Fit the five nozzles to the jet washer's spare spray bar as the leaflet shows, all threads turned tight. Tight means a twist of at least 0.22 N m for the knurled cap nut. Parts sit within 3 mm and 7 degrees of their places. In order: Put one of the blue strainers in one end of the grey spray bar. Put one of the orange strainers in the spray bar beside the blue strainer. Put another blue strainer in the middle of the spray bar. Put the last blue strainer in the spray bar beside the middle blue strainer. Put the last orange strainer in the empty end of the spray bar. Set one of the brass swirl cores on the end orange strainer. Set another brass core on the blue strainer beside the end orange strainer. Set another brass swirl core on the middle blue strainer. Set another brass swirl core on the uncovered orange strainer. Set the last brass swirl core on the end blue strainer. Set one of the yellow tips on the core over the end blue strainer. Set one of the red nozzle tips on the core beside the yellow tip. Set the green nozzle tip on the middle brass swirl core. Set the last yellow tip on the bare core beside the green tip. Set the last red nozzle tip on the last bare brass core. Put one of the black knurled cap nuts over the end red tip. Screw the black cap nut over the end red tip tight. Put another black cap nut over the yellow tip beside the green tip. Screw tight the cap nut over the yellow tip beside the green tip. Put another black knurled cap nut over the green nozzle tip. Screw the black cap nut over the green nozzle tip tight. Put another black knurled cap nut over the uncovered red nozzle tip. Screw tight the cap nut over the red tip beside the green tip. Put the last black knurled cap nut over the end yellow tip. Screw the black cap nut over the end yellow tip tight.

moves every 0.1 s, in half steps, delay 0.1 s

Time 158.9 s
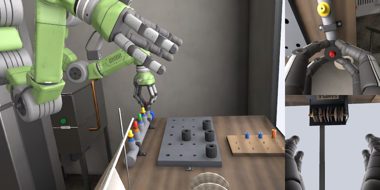C515 R511508357580557483521500598126t518426647i518574647m482574647r482426647e427534399 L497579509500600500419500559008t519512646i518488646m482488646r482513646e423535519

L499502503500614500500
L499504503500614500500
L499502503500614500500
L499502503500614500500
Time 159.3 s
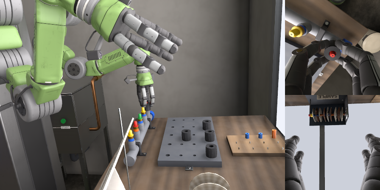C515 R511508357580557483521500598126t518426647i518574647m482574647r482426647e427535399 L497579509500600500489500599008t519512646i518488646m482488646r482513646e422530519

L499502503500614500500
L499502503500614500500
L499502503502614499500e498496501
L499502503502614499500
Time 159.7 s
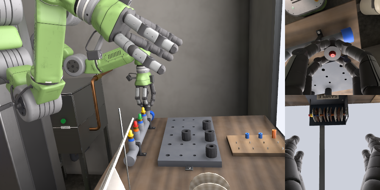C515 R511508357580557483521500598126t518426647i518574647m482574647r482426647e427535399 L497579509500600500567500575008t519512646i518488646m482487646r482513646e422527519

L499502503500614500500e500502500
L499502503500614500500
Re500500500 L499502503500614500500e500504500
L499502503500614500500e500506500
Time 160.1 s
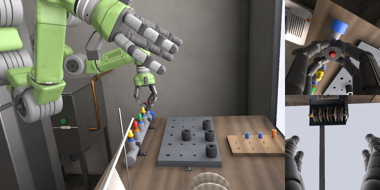C515 R511508357580557483521500598126t518426647i518574647m482574647r482426647e428535398 L497579509500600500600500501008t519512646i518488646m482487646r482513646e422527519

L499502503500614500500
L499502503500614500500
L499502503500614500500
L499502503500614500500
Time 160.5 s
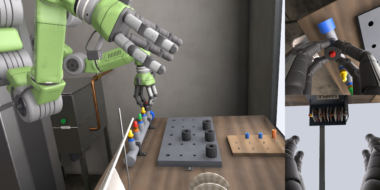C515 R511508357580557483521500598126t518426647i518574647m482574647r482426647e428535398 L497579509500600500567500426008t519512646i518488646m482487646r482513646e422525519

L499502503499614498500
L499502503499614498500
L499502503500606500500
L499502503500568500500
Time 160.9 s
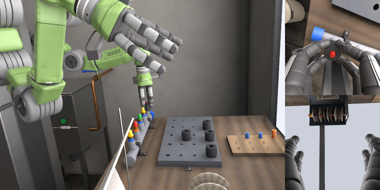C515 R511508357580557483521500598126t518426647i518574647m482574647r482426647e428535398 L497579509500600500492500400008t519512646i518488646m482488646r482513646e421521519

hold
hold
hold
Lt500497499i500506498m500506498r500494498e502508499
Lt500499500i500501500m500501500r500499500
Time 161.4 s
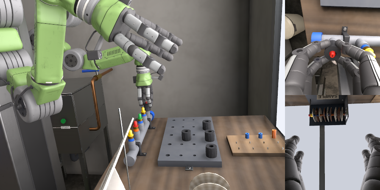C515 R511508357580557483521500598126t518426647i518574647m482574647r482426647e428535398 L497579509500600500481500402008t519512646i518488646m482488646r482513646e421521519

Re500500500 Lt500501500i500499500m500499500r500501500e502514499
Lt500501500i500498500m500498500r500501500
L498502501500488500500t500502500i500498500m500498500r500502500
L498502501500470500500t500503500i500497500m500497500r500503500
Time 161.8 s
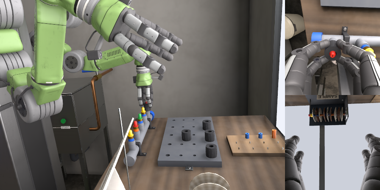C515 R511508357580557483521500598126t518426647i518574647m482574647r482426647e428535398 L497579509500600500482500402012t519514646i518486646m482486646r482515646e421523519

L498502501500434500500t499508500i500492500m500492500r500508500
L498500501500400500500i500492500m500491500
L498498501500384500500i500495500m500495500r500504500
L498498501500382500500
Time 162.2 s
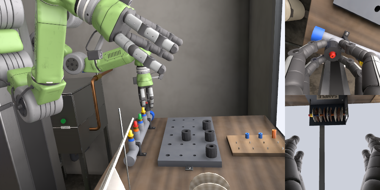C515 R511508357580557483521500598126t518426647i518574647m482574647r482426647e428535398 L497580509500600500536500407027t519521646i518479646m482478646r482522646e422527519

L498498501500382500500
L498498501500384500500
L499500503500384500500
L499500503500382500500
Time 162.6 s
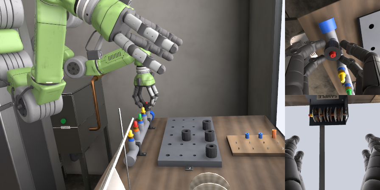C515 R511508357580557483521500598126t518426647i518574647m482574647r482426647e428535398 L497580509500600500594500466028t518522646i518478646m482477646r482522646e422532519

L498500501500382500500
L498500501500382500500
L498500501500382500500
L498498501500384500500
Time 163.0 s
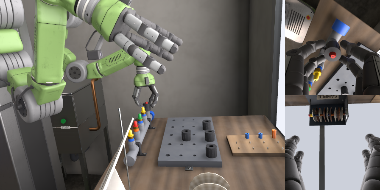C515 R511508357580557483521500598126t518426647i518574647m482574647r482426647e428535398 L497580509500600500587500550028t518522646i518478646m482477646r482522646e423537519

L498498501500384500500
L500500500500382500500
L500500500500382500500e504506500
L498500501498384501500
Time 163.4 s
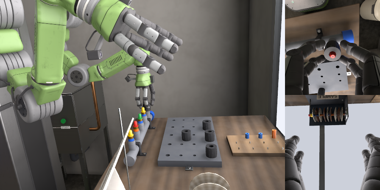C515 R511508357580557483521500598126t518426647i518574647m482574647r482426647e428535398 L497580509500600500518500598028t518522646i518478646m482477646r482522646e424540519

L497500503498384501500e502500499
L499500503500382500500e502500499
L498498501500382500500e502498499
L498500501500384500500e502500499
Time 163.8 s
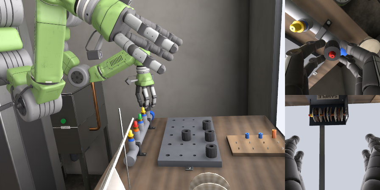C515 R511508357580557483521500598126t518426647i518574647m482574647r482426647e427535399 L497580509500600500437500578028t518522646i518478646m482477646r482522646e424540519

L498500501500382500500e502500499
L498500501500390500500e502500499
L498498501500430500500
L499498503
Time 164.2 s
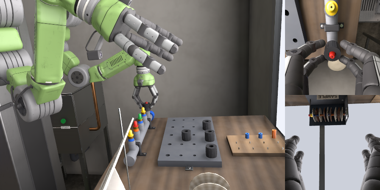C515 R511508357580557483521500598126t518426647i518574647m482574647r482426647e427535399 L497580509500600500400500509028t518522646i518478646m482477646r482522646e425540519

hold
L498500501
L498500501500500500500t500498500i500502500m500502500r500498500
Lt500492500i500508500m500508500r500492500
Lt500499500i500503500m500503500r500497500
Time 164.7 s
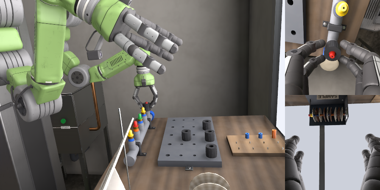C515 R511508357580557483521500598126t518426647i518574647m482574647r482426647e427535399 L497580509500600500400500504026t518521646i518479646m482479646r482521646e425540519

Lt500492497i500512496m500513496r500488496
Lt500497500i500503500m500503500r500497500
Li500499501m500503501r500497501
L498498501499508498500t500498499i500506498m500506498r500495498
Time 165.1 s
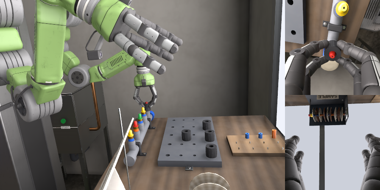C515 R511508357580557483521500598126t518426647i518574647m482574647r482426647e427535399 L497580509500600500400500504015t518516646i518485646m482485646r482514646e425540519

L498500501500546500500t500490495i500518492m500517492r500483492
L498500501500588500500t500486493i500523489m500522489r500479489
L498500501500608500500t500490496i500517492m500516492r500485493
L498498501500612500500t500489495i500518491m500517492r500483492
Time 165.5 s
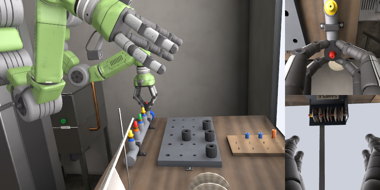C515 R511509358580557483521500598126t518426647i518574647m482574647r482426647e427535399 L497580509500600500411500545009t519513644i518488645m482489645r482511644e424538519

L496498501500614500500t499487494i500521490m500520490r500480490
L496498501499614498500t499486493i500523488m500522488r500477488
L496498501499614498500
L496498501500614500500
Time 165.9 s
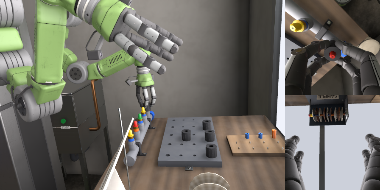C515 R511508357580557483521500598126t518426647i518574647m482574647r482426647e427535399 L497580509500600500473500596008t519512644i518488645m482489644r482511644e423535519

L498498501500612500500
L498498501500612500500
L497498503500614500500
L497498503500614500500
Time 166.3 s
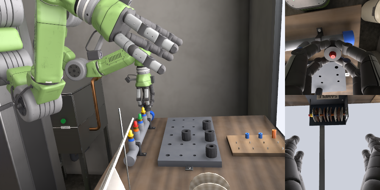C515 R511508357580557483521500598126t518426647i518574647m482574647r482426647e427535399 L497580509500600500553500585008t519512644i518488645m482489644r482511644e422531519

L499498503500612500500
L499498503500612500500
L499498503499614498500e498494501
L499498503499614498500e498500501
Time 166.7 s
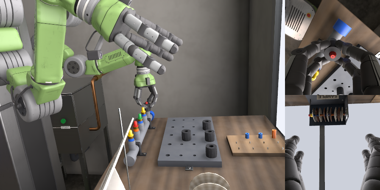C515 R511508357580557483521500598126t518426647i518574647m482574647r482426647e427535399 L497580509499600500598501518008t519512644i518488645m482489644r482511644e422528519

L499498503500614500500e500502500
L499498503500612500500
Re498500501 L499498503499612498500e500502500
L499498503499614498500
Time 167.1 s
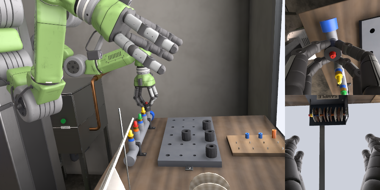C515 R511508357580557483521500598126t518426647i518574647m482574647r482426647e427535399 L497581509499600500580500439007t519512644i518488644m482489644r482511644e422528519

Re498500501 L499498503500614500500e502502499
L498498501500614500500
Re498500501 L500498500500614500500e500502500
L498498501500614500500
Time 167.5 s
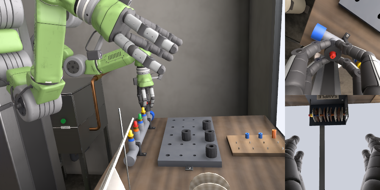C515 R511508357580557483521500598126t518426647i518574647m482574647r482426647e427534399 L497581509500600500508500400008t519512644i518488644m482490644r482511644e422528519

L498498501500614500500
L498498501500606500500
L498498501500566500500
L498498501498524501500
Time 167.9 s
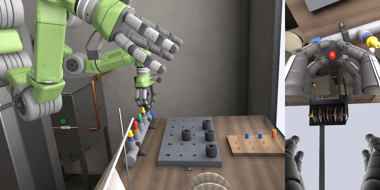C515 R511508358580557483521500598126t518426647i518574647m482574647r482426647e427534399 L497581509500600501436500423007t519512644i518488644m482490644r482511644e421525519

hold
L498498501500500500500
Lt499487494m500521489r500478489
Lt499492497i500515493m500514493r500485493
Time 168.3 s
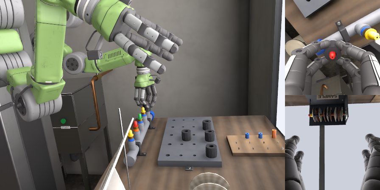C515 R511508358580557483521500598126t518426647i518574647m482574647r482426647e427534399 L497581509500600500433500426008t519512644i518488644m482490644r482511644e421525519

Lt499502500i500501499m500500499r500499499
Lt499509502i500491502m500490502r500510502
L498498501500498500500t499509502i500489502m500489502r500511502
L498498501500488500500t500508502i500489502m500489502r500511502
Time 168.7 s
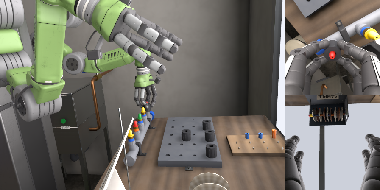C515 R511508357580557483521500598126t518426647i518574647m482574647r482426647e427534399 L497580509500600500433500425022t518520646i518482646m482482646r482518646e421525519

L498500501500470500500t500503501i500495501m500495501r500505501
L498500501500434500500i500499500m500499500r500501500
L498498501499400498500t500499500i500501500
L498500501500384500500r500499500
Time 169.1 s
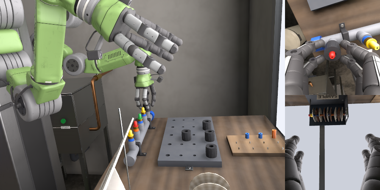C515 R511508357580557483521500598126t518426647i518574647m482574647r482426647e427534399 L497580509500600500473500404029t518523647i518477647m482477647r482523646e421528519

L498500501500380500500
L498498501500380500500
L498498501500378500500
L499500503500378500500
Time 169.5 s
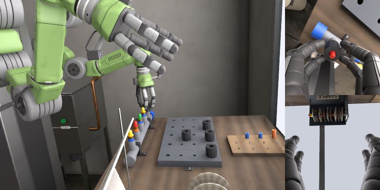C515 R511508357580557483521500598126t518426647i518574647m482574647r482426647e427534399 L497580509500600500558500418028t518522647i518478647m482477646r482522647e422532519

L499500503500380500500
L498500501500380500500
L498500501500378500500
L498500501500380500500
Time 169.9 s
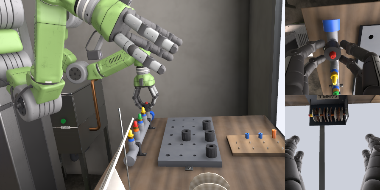C515 R511508357580557483521500598126t518426647i518574647m482574647r482426647e427534399 L497581509500600500600500493028t518522647i518478647m482477646r482522647e423537519

L498498501500380500500
L500498500500380500500
L500500500500380500500e504506500
L498500501500378500500
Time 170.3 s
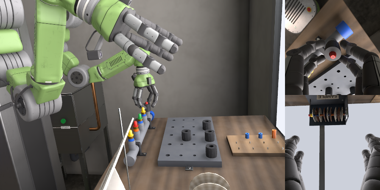C515 R511508357580557483521500598126t518426647i518574647m482574647r482426647e427534399 L498580509501600500569499573028t518522647i518478647m482477646r482522647e424541519

Re505504496 L496500501498378501500e502496499
L498500501498380501500
L498498501500380500500e504500499
L498498501500378500500e502498499
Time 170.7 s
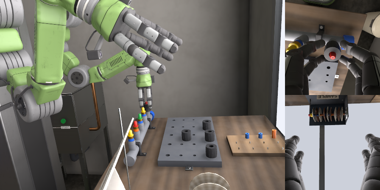C515 R511508357580557483521500598126t518426647i518574647m482574647r482426647e428535398 L497581509500600500498500600028t518522647i518478647m482477646r482522647e424541519

L499500503500380500500e502498499
L499500503500380500500e502500499
L498498501500378500500e502500499
L498498501500378500500e502500499
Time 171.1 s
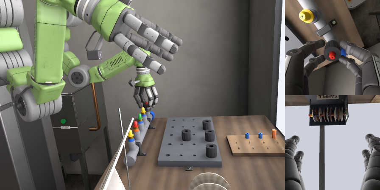C515 R511508357580557483521500598126t518426647i518574647m482574647r482426647e427535399 L497580509500600500414500552028t518522647i518478647m482477646r482522647e424541519

L498500501499388498500e500500500
L499500503499428498500
hold
L498498501500496500500
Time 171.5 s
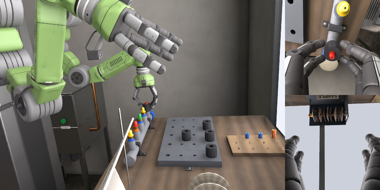C515 R511508357580557483521500598126t518426647i518574647m482574647r482426647e427535399 L497581509500600500400500500028t518522647i518478647m482477646r482522647e424541519

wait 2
Lt500497500i500503500m500502500r500497500
Lt500495500i500505500m500508500r500495500
Lt500495500i500505500m500510500r500495500
Lt500495500i500505500m500505500r500495500
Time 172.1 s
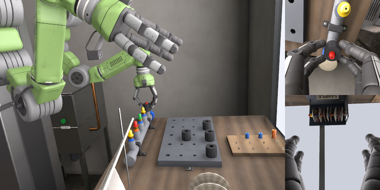C515 R511508357580557483521500598126t518426647i518574647m482574647r482426647e427535399 L497581509500600500400500500021t518518647i518481647m482482647r482519647e424541519

Lt500495500i500505500m500504500r500495500
L500500500500508500500t500499499i500502499m500502499r500499499
L498500501500546500500t500493496i500511495m500512495r500490495
L498500501500588500500t500487494i500520491m500521491r500481491
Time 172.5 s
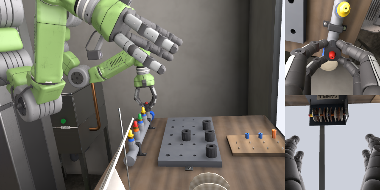C515 R511508357580557483521500598126t518426647i518574647m482574647r482426647e427535399 L497581509500600500400500507014t518515646i518485646m482486646r482516646e424540519

L498498501500608500500t500489495i500516493m500517492r500484493
L498498501500612500500t500487494i500519491m500520490r500482492
L498498501500612500500t499486494i500520490m500521489r500480491
L498496501500614500500t499485493i500522489m500523488r500478489
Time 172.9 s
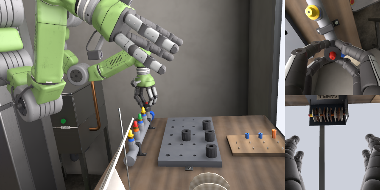C515 R511508357580557483521500598126t518426647i518574647m482574647r482426647e427535399 L497581509500600500434500575007t519511645i518488645m482490645r482512644e423537519

Re502500499 L498496501500614500500t499486493m500522488e494474500
L498498501500614500500t499487494i500520490m500521489r500480490
L498498501500614500500t499488494m500520490r500481491
L497496503500614500500i500519491r500482491
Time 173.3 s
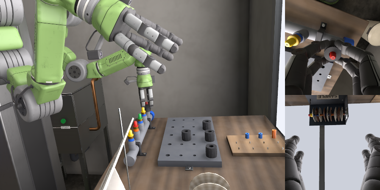C515 R511508357580557483521500598126t518426647i518574647m482574647r482426647e427535399 L497581509500600500511500599006t519511645i518488645m482490645r482511644e422532519

L499496503500612500500
L499498503500612500500t499489495m500519491r500482492
L499496503500614500500i500518491
L499496503500614500500r500483492
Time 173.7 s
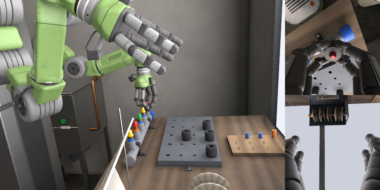C515 R511508357580557483521500598126t518426647i518574647m482574647r482426647e427535399 L497581509500600500581500559007t519511645i518488645m482490645r482511644e422529519

L499498503499612498500e500498500
L499498503499612498500
L499496503500614500500e502502499
L499498503500614500500i500517492m500518491e504502499
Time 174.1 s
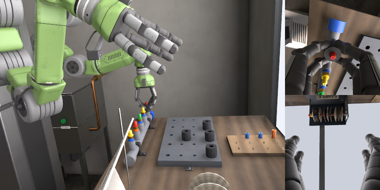C515 R511508357580557483521500598126t518426647i518574647m482574647r482426647e428535398 L497581509500600500600500491007t519511645i518488645m482490645r482511645e421528519

L499498503500614500500e502500499
L499498503500614500500e502498499
L498498501500614500500
Re498500501 L498498501499612498500t499490495r500484492e500504500
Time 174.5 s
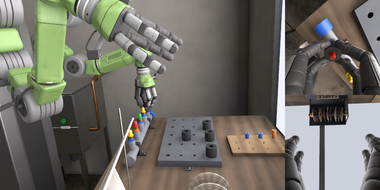C515 R511508357580557483521500598126t518426647i518574647m482574647r482426647e428535398 L497581509499600500551500414007t519511645i518488645m482490645r482511645e422528519

L498498501499612498500
L498496501500614500500
L500498500500614500500
L500498500500606500500
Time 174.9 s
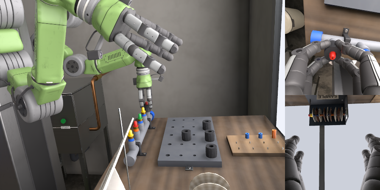C515 R511508358580557483521500598126t518426647i518574647m482574647r482426647e428535398 L497581509500600500481500402007t519511645i518488645m482490645r482511645e421527519

L498496501500568500500
hold
Lt499491496i500515494m500515493r500486494
Lt499493497i500511495m500512494r500489495
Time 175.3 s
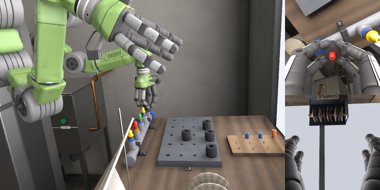C515 R511508358580557483521500598126t518426647i518574647m482574647r482426647e428535398 L497581509500600500436500423007t519511645i518488645m482490645r482511645e421525519

hold
Lm500512495
hold
L499496498
hold
Li500513495m500514494r500488495
Lt499491496i500515493m500516492r500485494
Lt499489495i500517492m500518491r500483492
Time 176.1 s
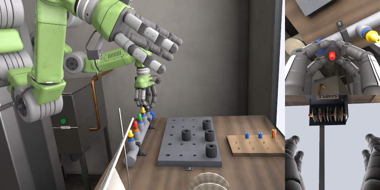C515 R511508358580557483521500598126t518426647i518574647m482574647r482426647e428535398 L497581509500600500436500423007t519511645i518488645m482489645r482511645e421525519

Lt499491496i500515493m500516492r500486494
Lt499499499i500505498m500505497r500495498
Lt499507501i500494501m500493501r500506501
Lt500510501i500490501m500489501r500510501
L497496499500494500500t500510501i500490501m500489501r500511501
L498498501500482500500i500493501m500491501r500509501
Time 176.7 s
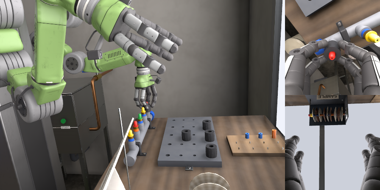C515 R511508358580557483521500598126t518426647i518574647m482574647r482426647e428535398 L497581509500600500437500423022t519520646i518481646m482482646r482518646e421524519

L498500501500454500500t500501501i500498501m500497501r500503501
L498500501500416500500t500499500m500501500
L498500501500390500500i500501500r500498500
L497500503500382500500
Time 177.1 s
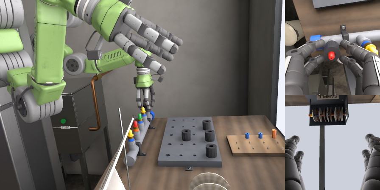C515 R511508357580557483521500598126t518426647i518574647m482574647r482426647e428535398 L497581508500600500487500401029t519522646i518478647m482477647r482523647e422527519

L497498503500382500500r500499500
L498498501499382498500
L500498500500380500500
L498500501500380500500
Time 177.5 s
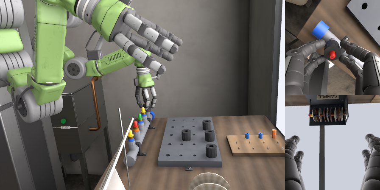C515 R511508357580557483521500598126t518426647i518574647m482574647r482426647e428535398 L497581509500600500559500419028t519522646i518478647m482478647r482522647e422531519

L498500501500380500500
L498500501500380500500
L498500501500380500500
L498500501500382500500
